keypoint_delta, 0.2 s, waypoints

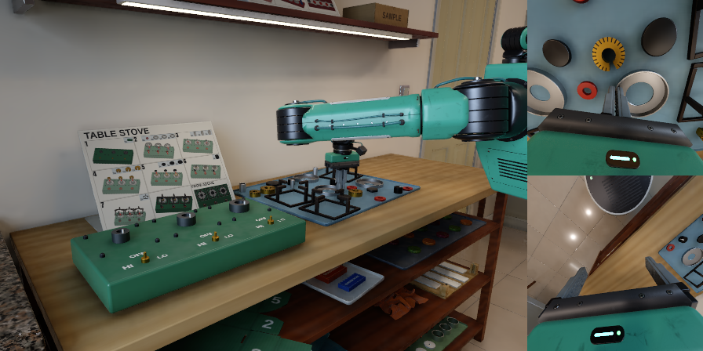R 776 86 1220, 0 100 0, -100 0 -8, 110. L 271 362 1279, 0 100 0, -94 0 -34, 3. Base. Camera 381, 0 24 97, 100 0 0

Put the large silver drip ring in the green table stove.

L499481501505500501497500498 B500500500
